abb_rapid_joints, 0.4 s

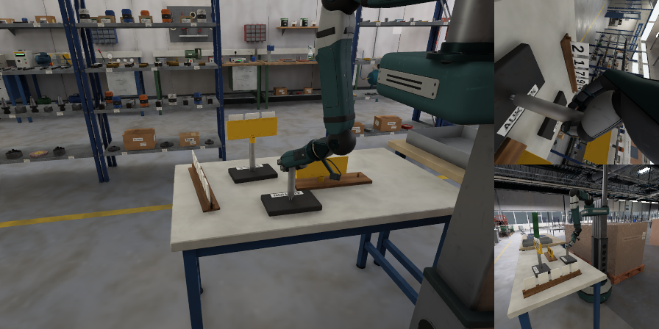R joints -40 81 112 -72 -65, 447 296 147, 78 -6 -63, 6 100 -2, 18, tips 15 25 124, 21 60 125, 4 58 125. Torso joints 907. Base. Camera -465 477 552, 92 -3 -39, -4 -100 -1
MoveAbsJ [-40.2,80.9,111.6,-71.8,-64.8], vmax, fine, tool0;
g_MoveTo 18.2;
Set_thumb [14.8,25.4,124.2];
Set_index [21.0,59.7,124.6];
Set_middle [4.1,57.6,125.3];
Set_torso [906.8];
Set_base [0.0,0.0,0.0];

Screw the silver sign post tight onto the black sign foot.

MoveAbsJ [-40.1,81.6,111.1,-72.1,-65.2], vmax, fine, tool0;
g_MoveTo 3.8;
Set_thumb [14.8,41.7,120.1];
Set_index [20.0,50.6,121.9];
Set_middle [4.5,50.8,122.2];
